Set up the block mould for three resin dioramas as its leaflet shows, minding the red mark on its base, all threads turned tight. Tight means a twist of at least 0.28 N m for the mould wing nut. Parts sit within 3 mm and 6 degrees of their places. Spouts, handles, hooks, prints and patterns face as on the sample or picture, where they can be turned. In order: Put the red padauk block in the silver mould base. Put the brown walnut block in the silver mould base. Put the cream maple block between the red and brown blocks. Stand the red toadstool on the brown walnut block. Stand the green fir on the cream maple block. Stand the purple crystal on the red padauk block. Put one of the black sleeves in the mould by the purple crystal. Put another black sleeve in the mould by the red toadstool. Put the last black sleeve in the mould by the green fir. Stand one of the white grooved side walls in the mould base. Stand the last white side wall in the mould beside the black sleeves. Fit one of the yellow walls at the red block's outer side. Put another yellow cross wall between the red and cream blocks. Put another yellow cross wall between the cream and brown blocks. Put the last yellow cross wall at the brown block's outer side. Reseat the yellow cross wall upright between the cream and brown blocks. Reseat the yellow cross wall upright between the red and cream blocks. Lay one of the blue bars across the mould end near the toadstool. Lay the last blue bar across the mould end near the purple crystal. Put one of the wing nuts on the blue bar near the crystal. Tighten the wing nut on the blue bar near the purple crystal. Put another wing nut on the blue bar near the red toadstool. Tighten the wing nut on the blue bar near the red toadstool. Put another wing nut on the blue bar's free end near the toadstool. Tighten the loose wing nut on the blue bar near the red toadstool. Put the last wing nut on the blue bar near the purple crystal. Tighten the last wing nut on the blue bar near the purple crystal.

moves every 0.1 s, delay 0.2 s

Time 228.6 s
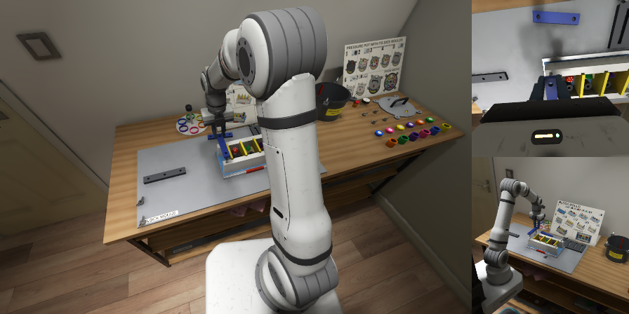C551 R482633387500600500595500530023e512525315

hold
hold
hold
hold
R500501500
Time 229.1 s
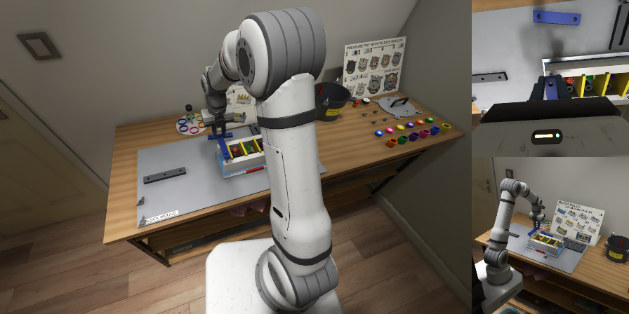C551 R482633387500600500595500530023e512525315

R500503499
R500505499
R500505499
R500505500
R500505500
